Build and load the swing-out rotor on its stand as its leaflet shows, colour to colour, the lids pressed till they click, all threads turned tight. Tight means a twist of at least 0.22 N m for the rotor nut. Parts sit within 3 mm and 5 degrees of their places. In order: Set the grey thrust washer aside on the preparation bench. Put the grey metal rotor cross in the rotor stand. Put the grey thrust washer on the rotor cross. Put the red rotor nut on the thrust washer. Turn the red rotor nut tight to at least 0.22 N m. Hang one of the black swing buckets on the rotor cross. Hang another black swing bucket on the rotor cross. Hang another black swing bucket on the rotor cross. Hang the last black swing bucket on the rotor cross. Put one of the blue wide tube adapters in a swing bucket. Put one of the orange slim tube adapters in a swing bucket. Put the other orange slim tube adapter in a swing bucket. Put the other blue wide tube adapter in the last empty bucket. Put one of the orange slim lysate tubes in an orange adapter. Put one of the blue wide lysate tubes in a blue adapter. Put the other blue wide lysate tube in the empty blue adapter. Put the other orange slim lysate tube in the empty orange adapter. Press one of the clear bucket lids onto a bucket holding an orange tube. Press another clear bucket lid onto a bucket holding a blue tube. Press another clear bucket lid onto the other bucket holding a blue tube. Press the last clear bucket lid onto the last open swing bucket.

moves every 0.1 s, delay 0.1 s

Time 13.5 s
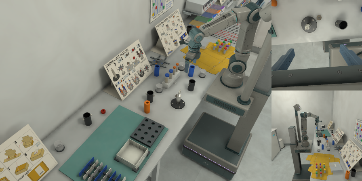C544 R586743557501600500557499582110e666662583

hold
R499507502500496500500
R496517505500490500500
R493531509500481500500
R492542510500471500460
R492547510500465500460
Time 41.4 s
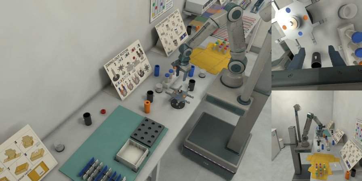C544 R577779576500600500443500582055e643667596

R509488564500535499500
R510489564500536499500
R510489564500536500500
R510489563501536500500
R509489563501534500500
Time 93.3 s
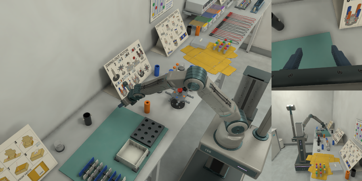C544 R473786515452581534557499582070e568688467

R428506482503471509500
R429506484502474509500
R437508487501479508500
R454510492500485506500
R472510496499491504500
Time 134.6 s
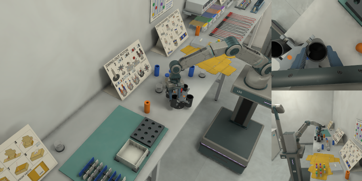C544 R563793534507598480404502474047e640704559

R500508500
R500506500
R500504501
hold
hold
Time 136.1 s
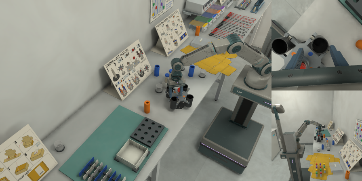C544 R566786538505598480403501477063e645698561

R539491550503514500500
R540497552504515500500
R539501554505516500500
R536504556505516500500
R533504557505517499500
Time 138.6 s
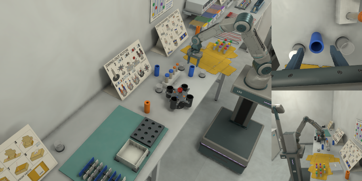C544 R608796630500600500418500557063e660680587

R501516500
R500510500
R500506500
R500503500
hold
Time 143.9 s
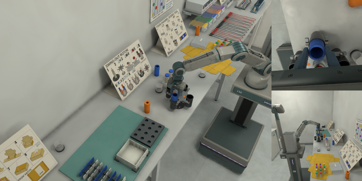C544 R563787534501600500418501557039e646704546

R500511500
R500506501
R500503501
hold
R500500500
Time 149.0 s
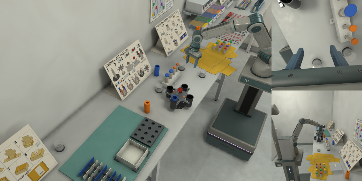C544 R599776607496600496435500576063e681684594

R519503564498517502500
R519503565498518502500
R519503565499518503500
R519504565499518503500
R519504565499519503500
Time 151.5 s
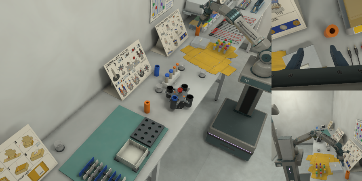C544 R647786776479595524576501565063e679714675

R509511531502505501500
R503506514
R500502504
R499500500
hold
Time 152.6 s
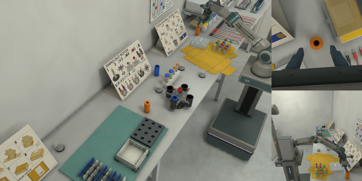C544 R650791789479594527580500561063e685728688

R495521506
R496518505
R497512504
R498507502
hold
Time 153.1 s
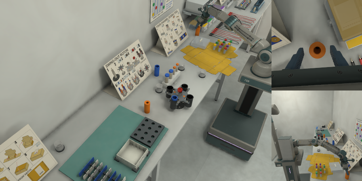C544 R647801791479594527579500561063e686737692

R500501501
R500500500500500500471
hold
hold
hold
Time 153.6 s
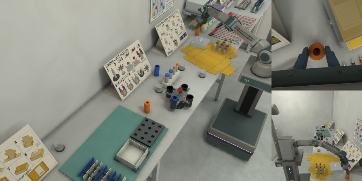C544 R647802792479594527580500561039e687738693

hold
R500499500500500500494
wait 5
R500499499
hold
hold
hold
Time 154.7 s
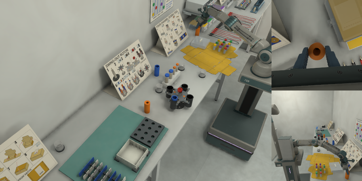C544 R647801791479594527580500561039e686738692

R501487499
R503474498
R507457495
R511447492e500468487
R513439490
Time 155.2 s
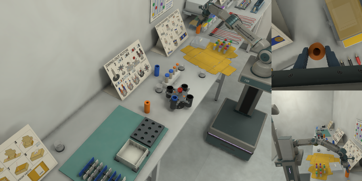C544 R649792791479594527579500561039e687732691

R514440489
R515442490
R515444491
R511455493
R508470495
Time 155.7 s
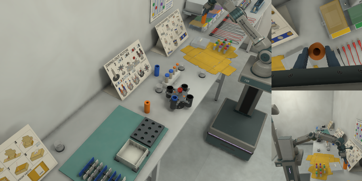C544 R656762786479594527579500561039e690715685

R504486498
hold
hold
R499500500
B501500500
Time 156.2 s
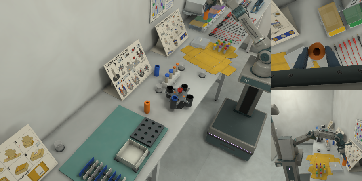C544 R658754784479594527579500561039e692712685

B506500500
B515500500
B526500499
B537500498
B547500498
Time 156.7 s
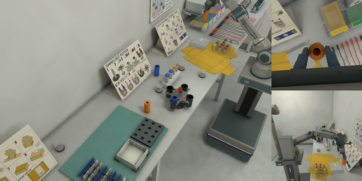C544 R655754780479594527579500561039e689712680

B556500497
B562500497
B566500496
B569500496
B571499496
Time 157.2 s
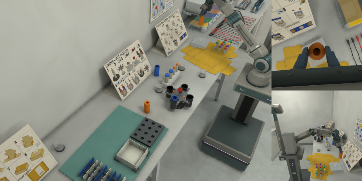C544 R642754759479594527580500560039e674712656

B570499496
B568500498
B563500500
B557500499
B549500497
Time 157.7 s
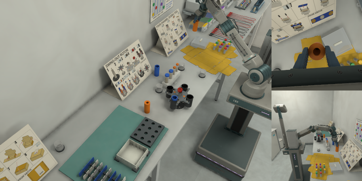C544 R622754727480594527580500559039e655712627

B540500498
B530500498
B519500499
hold
hold
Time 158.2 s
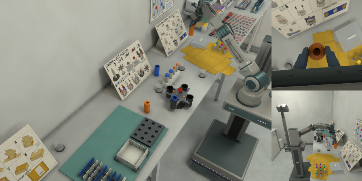C544 R612754712480594528581500559039e644712611

hold
R498496486 B501500500
R495493470
R493492451500501500500
R493497440500502500500
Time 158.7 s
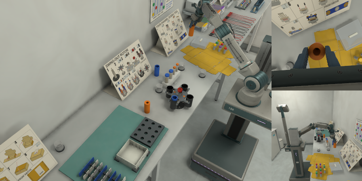C544 R612753707480594527581500559039e641705604

R492501433500502500500
R491502430500502499500e493463434
R491504430499502499500e498469437
R490504430499502499500
R490504430499503500500
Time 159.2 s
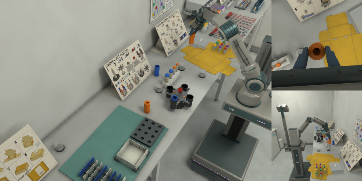C544 R608753676481594529582500557039e636684571

R491504430499503500500
R490504430499503500500
R490503430
R490503431500502500500e523487452
R490504433500503500500e525490456
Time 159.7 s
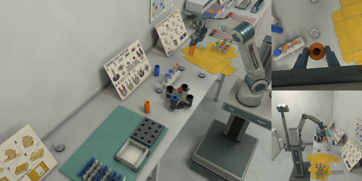C544 R603755636482594529585500553039e646672543

R489504432500503500500e535488468
R489504431499503500500e545486481
R490503431499502500500e545487491
R489504432499502500500e538491493
R489504431500502500500e524497482
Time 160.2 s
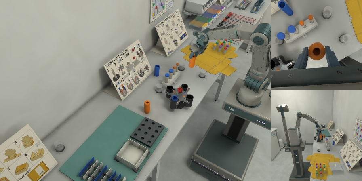C544 R598758601484594530587500548039e665666528

R489504430500502500500
R489504428499502500500
R489505428499502500500
R490507430
R490508431500501500500
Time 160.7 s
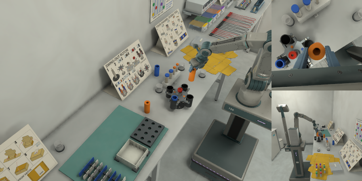C544 R594760566485594530589500545039e673667512

R492510443499501500500
R493512459
R496510478
hold
hold
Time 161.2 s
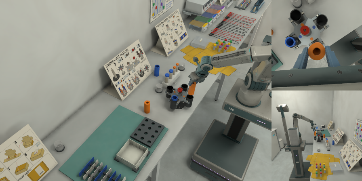C544 R590765540486594530590499544039e674673498

hold
R500500500
hold
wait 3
R500506500501501500500
R500512501
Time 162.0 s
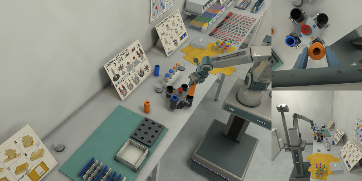C544 R590765540486594530590500544039e674673498

R500514500
R500512500500500501500
R500513500
R500516500
R500523500
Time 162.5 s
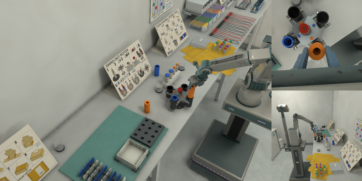C544 R590772540485594531590500543039e671675496

R500530500
R500534500
R499532500
R500526500
R500519500
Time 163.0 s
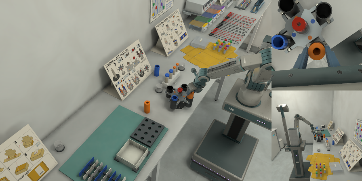C544 R590787540485594531590500543039e663679493

R500512500
R500507500
hold
hold
R500502500500499499500
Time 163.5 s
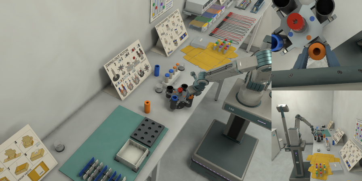C544 R590792540485594531590500543039e659680492

hold
hold
R500500500500500500500
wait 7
R500500500500500500513
hold
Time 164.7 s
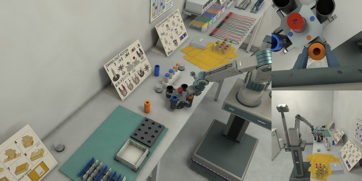C544 R590792540485594531590500543039e659680493

hold
hold
hold
R499492500
R498481499500500499511
R482476497498500498500
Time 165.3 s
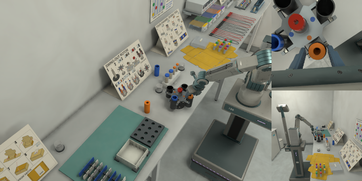C544 R590790540485594531590500543055e659680493

R459479496496501498500
R440488495494501497500
R435495494492501496500
R435500492491501496500
R434504492490501496500
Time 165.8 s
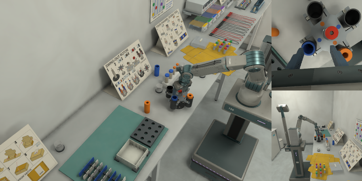C544 R565783537491597522591499542063e647684496

R434506492490501496500
R434507492490502497500
R436507492490501497500
R438509492492501498500
R447511494493501499500
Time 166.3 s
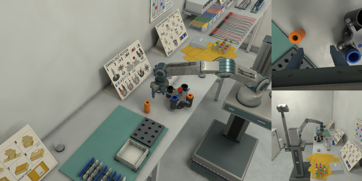C544 R532785533499600506592499540063e618704507

R461513495495500499500
R476510497497500500500
R489506498
hold
R500500500
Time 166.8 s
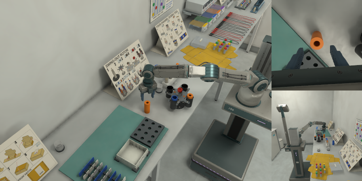C544 R517790531500600500592500539063e603722518

hold
R500504500
R501510501
R501517501
R500522501
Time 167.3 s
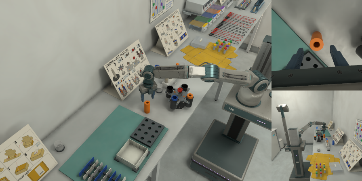C544 R517792532500600500592500539063e603722518

R500522500
R500518500
R500513500
R500509500
R500505500
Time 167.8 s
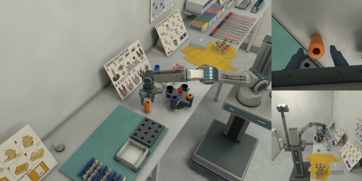C544 R517802532500600500592500539063e602725517

hold
hold
R500499500500500500471
hold
hold
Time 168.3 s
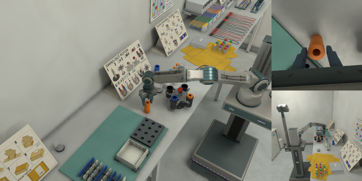C544 R517803532500600500592500539045e602726517

hold
hold
R500500500500500500494
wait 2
R503487502e503494497
R507473505500501500500
R519460513500502500500
R532456523500503500500
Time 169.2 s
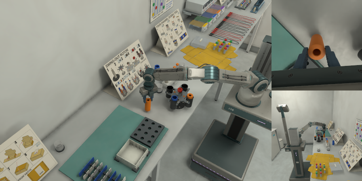C544 R518798533500600500592500539039e603723517

R541455530500504500500
R544458533500505499500
R545462534500505499500
R546464535500504499500e531461504
R547467535500504499500e531464505
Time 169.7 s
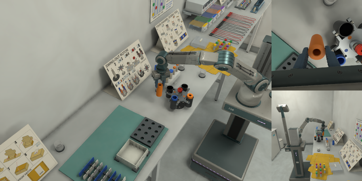C544 R540775549500600499595501532039e618699516

R546473534500504499500e529469507
R536488527
R524501518
R511506508501501499500
hold
